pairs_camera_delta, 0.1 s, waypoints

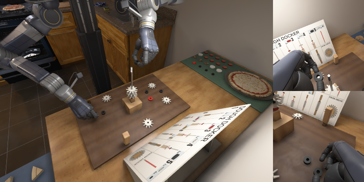R -218 111 646, 29 44 85, 65 56 -52, 20, tips 17 22 106, 17 71 108, 6 44 74, -10 40 66, -22 39 60. L 2 -109 503, -38 75 54, -42 -66 62, 8, tips 18 -30 107, 18 -62 108, 6 -44 67, -10 -41 60, -22 -40 54. Base. Camera 584, 2 -69 -72

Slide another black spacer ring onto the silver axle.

R: position x=+0 y=+0 z=+0 rotation rx=+0.1 ry=+0.1 rz=+0.1 thumb thumb_x=-1 thumb_y=-1 thumb_z=+0 index index_x=+0 index_y=-1 index_z=-1 middle middle_x=+0 middle_y=+0 middle_z=-1 ring ring_x=+0 ring_y=+0 ring_z=-1 little little_x=+0 little_y=+0 little_z=+0 | L: position x=+0 y=+0 z=+0 rotation rx=-0.1 ry=-0.1 rz=+0.4 grip=-3 thumb thumb_x=+0 thumb_y=-1 thumb_z=-1 index index_x=+0 index_y=+4 index_z=-2 middle middle_x=+0 middle_y=+0 middle_z=+0 ring ring_x=+0 ring_y=+0 ring_z=+0 little little_x=+0 little_y=+0 little_z=+0 | base forward=+0 left=+0 turn_left=+0.0
